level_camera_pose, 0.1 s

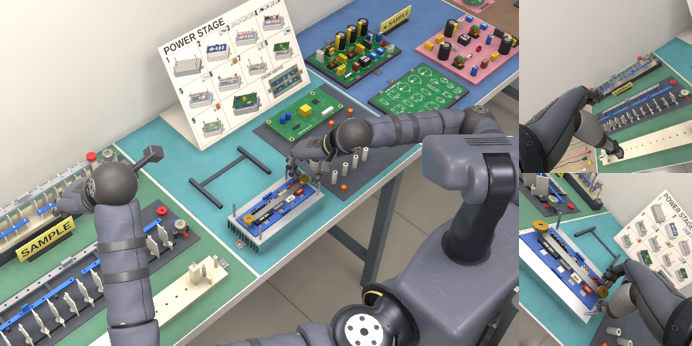R 122 1255 1087, 0 100 0, -85 0 53, 28, tips 15 25 124, 24 69 126, 7 68 125, -10 40 66, -21 39 59. L -287 980 741, 0 100 0, 77 0 -64, 96, tips 15 12 123, 21 -106 124, 4 -106 125, -13 -107 122, -28 -104 102. Base. Camera 1333, 1 75 66, 100 -1 0
R531814522500600500415500553028t500500500i500500500m500500500r500500500l500500500 L428745435500600500577500436096t500500500i500500500m500500500r500500500l500500500 B500500500

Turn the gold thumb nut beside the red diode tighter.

R531814522500600500415500553027t500502500i500497500m500497500
